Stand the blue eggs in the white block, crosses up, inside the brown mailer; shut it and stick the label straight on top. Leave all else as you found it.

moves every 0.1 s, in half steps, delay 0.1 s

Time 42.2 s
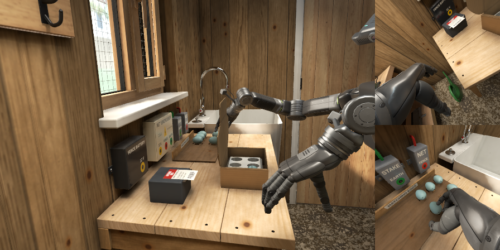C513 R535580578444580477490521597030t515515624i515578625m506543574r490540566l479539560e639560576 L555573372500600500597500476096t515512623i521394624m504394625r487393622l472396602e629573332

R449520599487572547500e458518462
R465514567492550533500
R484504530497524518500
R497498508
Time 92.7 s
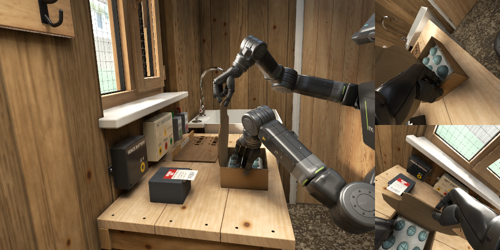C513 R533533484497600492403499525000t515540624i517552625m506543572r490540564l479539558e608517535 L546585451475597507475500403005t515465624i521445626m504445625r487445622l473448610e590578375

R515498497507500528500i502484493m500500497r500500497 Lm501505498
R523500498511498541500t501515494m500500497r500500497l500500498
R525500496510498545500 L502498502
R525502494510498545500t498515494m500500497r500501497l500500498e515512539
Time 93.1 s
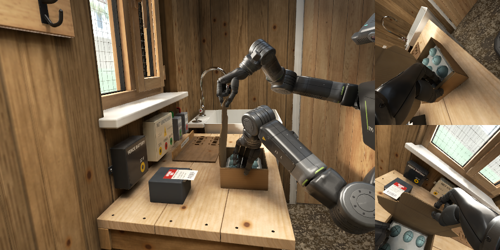C513 R534533484480598496405481524000t519540624i524552625m506543568r490540560l479539555e609520541 L546585450475597507475500403005t516465624i521445626m504445626r488445622l473450610e590578375

R523504494512500545500
R525504494512500545500i495484492m500500497l500501498
R525506494512498545500
R525508496512500545500t500515494i498483492m500501498r500501499l500501499
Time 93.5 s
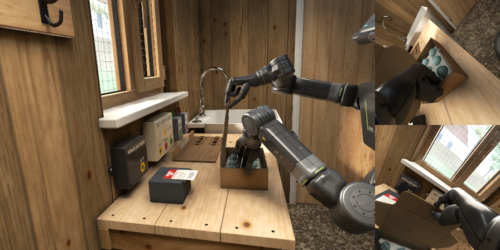C513 R538533482449586504417449521000t518540624i522553626m506544565r490541558l479540552e612523548 L546585450475597507475500403005t516465624i521445626m504445625r488446622l473450610e590578375

R525510498510500545500i503484493l500501499
R525512498510500545500e501518506
R524514500512502545500i503483493r499501499l500501499e498520502
R522516500512502545500e495526495
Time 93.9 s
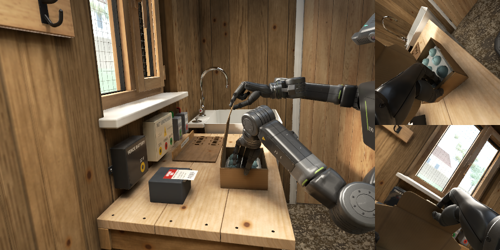C513 R542535481424564509437424516000t516541623i516554625m507545563r490542557l478541551e612527550 L546585451475597507475500403005t516465624i521445626m504445626r488446622l473450610e590579375

R518520499512502545500e493530495
R516526501512502545500e492534490
R514536501512502545500e490538486
R508544501511502539500e491540484
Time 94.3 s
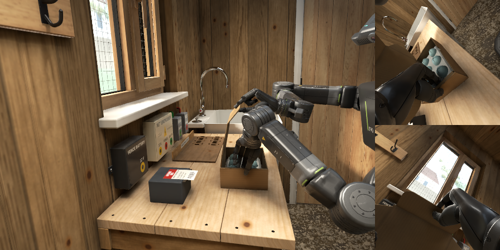C513 R546538480408535514466407509000t516541623i516554625m507545563r490542556l478542551e611533549 L546585451475597507475500403005t516465624i521445626m504445626r488446622l473450610e590579375

R504550503509502530500t502513496r500501500e492548486
R499550504505502517500e497552493
R497542504503502507500t502510496e501546496
R495528503e502532498
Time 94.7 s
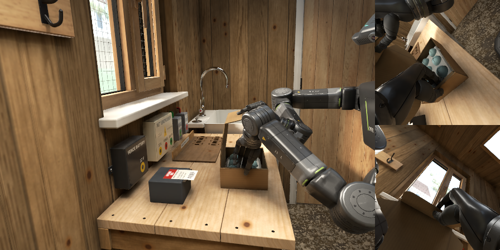C513 R548545480402513515488401504000t516543623i516555626m507545563r490543556l478542551e610542547 L546585451475597507475500403005t516465624i521445626m504445626r488446622l473450610e590579375

R497514504
hold
Rt502514495
hold
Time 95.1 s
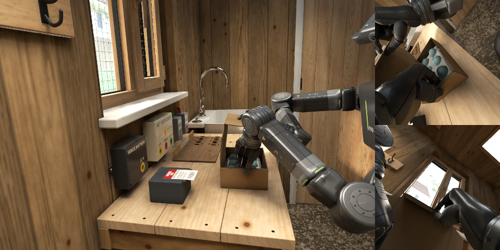C513 R548548480402511515489401503000t516541624i516554626m507545563r490543556l478542551e610546547 L546585451475597507475500403005t516465624i521445626m504445626r488446622l473450610e590578375

R495500503501502496500t501507498i502491497 Lt500491497i499505498m500502499r500501499
R493494505499500492500t500499500i500499500 Lt501500500i500501500m500501500r500501500
R493486505498498489500i500501500 Lt500501500i500499500m500499500r500499500l500499500
R493484503498498489500t500498500i499501500 Lt500501500i500498500m500498500r500498500l500498500
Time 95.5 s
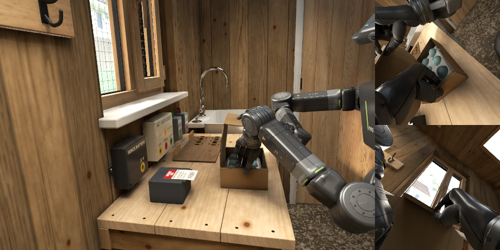C513 R547548480402514515487401504000t516540624i517555626m507545563r490543556l478542551e610545547 L546585451475597507475500403006t516466625i521445626m504445626r488445622l473450610e590578375

R493482503500498490500t500498500i500501499 Lt500501500i500498500m500497500r500497500l500497500
R493484503500498490500t500497500i500501499 Lt500502500i500497500m500497500r500497500l500496500
R495482503498500489500t500491500i499507498m500500503r500498503l500499503 Lt500508500i500490500m500491500r500491500l500488500
R498482502498500489500t500486500i499513498m500499504r500497504 Lt500511500i500487500m500487500r500491499l500484500
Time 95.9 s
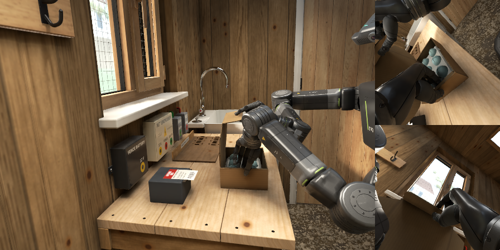C513 R546545480403521512480402504000t516538624i516560626m507545563r490543556l478542551e611543549 L546585451475597507475500403011t516468625i521442626m504442626r488443622l473447610e590578375

R498480502498500491500i499513498m500499508r500498507l501498506 L502482498500498498500t500507500r500490500
R497480504498500491500i500509499l501499503e500480500 L502452498501492496500r500493500l501492500
R512474500499500494500i500501501m500500506r500500504 L501440492506474487500i500499499l500494500
R538468495i500497501l500500502 L503454484515450476500
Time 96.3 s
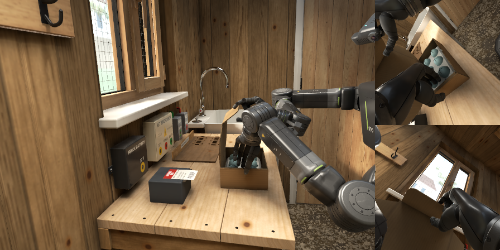C513 R545542480405528512473404506019t515525624i515574624m507543570r490540563l478540556e611540550 L546581450476597506478501403032t516477625i521430626m504429626r488431622l473431610e589577375

R539450507490492490500i500496501r500500502 L502470476521434465500
R516422537474478477500m500500501r500500502e550462572 L501478472525430462500
R487418573460466464500l500500502e586458607 L496478469530430461500
R469438602451460456500e614474620 L490474464532434457500
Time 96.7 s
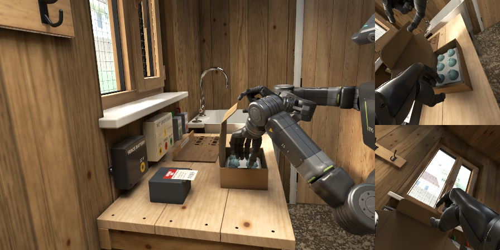C513 R550532482407537502463408512018t515524624i515571625m507543574r490540565l478540558e616534557 L547574446494599514522515404033t516477625i521430625m504429626r488429622l473427610e591578371

R460472621445460453500l501500501e623494608 L482466454537438456500
R459506627446462451500e615500584 L470454444538442456500e520512477
R469526614451468455500e595490558 L463450445535450462500
R482530586462478465500l500499500e565488534 L463456459528462469500
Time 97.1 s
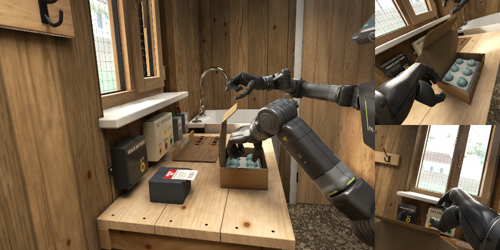C513 R543526504430559460430434526018t515524624i515571625m507543574r490540566l479540559e639531579 L543566437512590541568523430033t516477625i521430625m504429626r488429622l473427610e598582364

R493532562471484472500e541484518 L465462471523472476500
R497536552474486473500e530486512 L468462476522476480500
R499538553477488471500e519498508 L467464480522478480500
R503544551475488469500e513526508 L460468497525478476500
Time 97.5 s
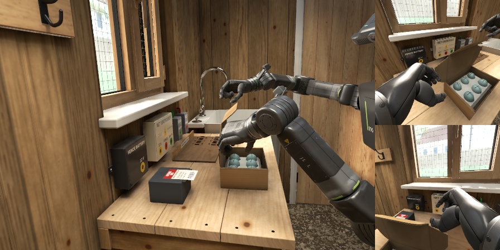C513 R541533518451561437413459528018t515524624i515571625m507543574r490540566l478539559e650528584 L535557431516577561586519453033t516477625i521430625m504429626r488429622l473427610e597580363

R507554548473486469500e505548507 L455470514527476474500
R510558547474486467500e499560504 L451472522527476472500
R510546536477488471500e494554499 L460474519524480478500
R509528520485490483500e494538497 L475484514515486486500
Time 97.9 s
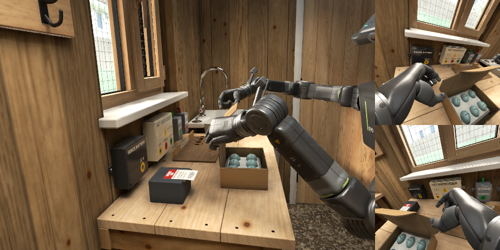C513 R542544528471557423404485525018t515524624i515571625m507543574r490540566l478539559e652536586 L526551432518560578596509472033t516477625i521430625m504429626r488429622l473427610e593579368

R507512507493494493500e494520497 L491492506507494493500
L500496502
hold
hold
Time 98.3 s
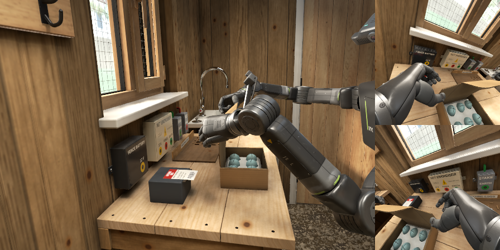C513 R543548531480553418402495521018t515524624i515571625m507543574r490540566l478539559e652541586 L522548435517553583597504478033t516477625i521430625m504429626r488429622l473427610e592579371

R502498500
R499502494500500498500t500503500i500495500 L503502507500498500500t499493499i500504500m500506499r500505500l500504500
R494512479499502496500 L502512521
R490520468t499503500i500495500 L504520531500498498500t500494500i500504500m500506500r500505500l500504500
R490520466t499503500i500496500 L506522532t500501500i500499500m500499500r500503500l500504500
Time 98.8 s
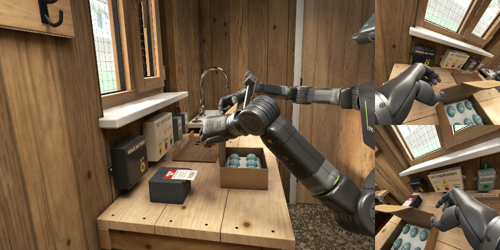C513 R543550529480553418402497522014t516526624i515567625m507543574r490540566l478539559e650541585 L522549437516553583598504479024t515472624i521433625m504434625r488433622l472430610e592580372

R492518466t500503500 L506520532t501496499i500502500m500501500
R496516469t500501500i500499500 L507516530t500499500i500501500m500502500
R496512475t501503500i501495499r500500499 L508512524i500501500m500501500
R498506487t500500501i500499500r501500500 Lt500493498i500504499m500502499
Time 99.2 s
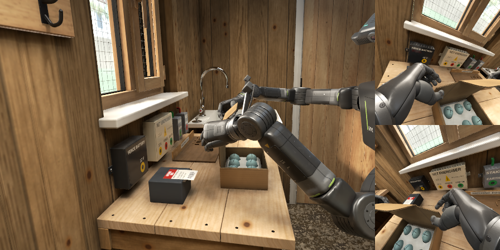C513 R540554522480553417402497522010t515529624i515564625m507543574r490540566l478539559e647542584 L523554444516553583598503479019t515469624i521435625m504436625r488436622l472434610e593583375

Rt500502499i500497499r500500499 Lt500501500i500499500m500501500
Rt500501500i500502500r500500501 L502498498t500495499i500502500m500502500
Lt501491498i500505499m500503499
Lt500503501i500500501m500499500
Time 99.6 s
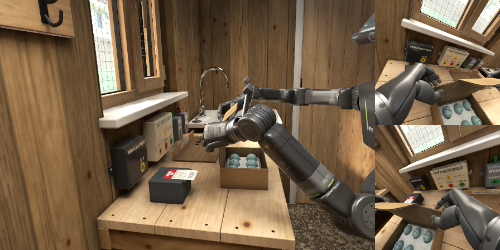C513 R540555521480553417402497522007t515531624i516561625m507543574r490540566l479539559e646542583 L523555445516553583598503479016t515467623i521436625m504437625r488436622l472434610e593584376

Rt500501500i500500501 Lt500504502i500500501m500501501r500502500l500503500
Rt500504500i500497500 Lt499501502i500503501m500503501r500505500l500506500
Ri500496500 Li500506500m500505500r500505500l500506500
Rt500504500i500495500r500500499 Lt500495500i500506500m500506500r500505500l500506499
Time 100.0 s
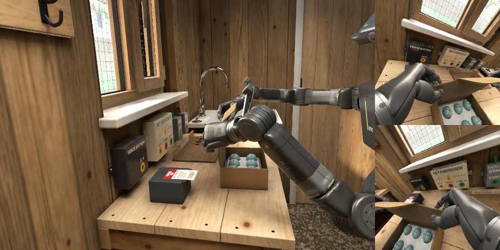C513 R540555521480553417402497522006t515532624i516562626m507543574r490540567l479539559e646542583 L523555445516553583598503479013t515467625i521438626m504439626r488438622l472437610e593584376

Rt500504500i500496500 Lt500495500i500506500m500505500r500505500l500506499
Ri500495500 Lt500495500i500506500m500505500r500505500l500506500
Rt500504500i501495500 Lt500495500i500506500m500505500r500505500
Rt500504500i501495500 Lt500496498i500503498m500501499r500507500l501505500
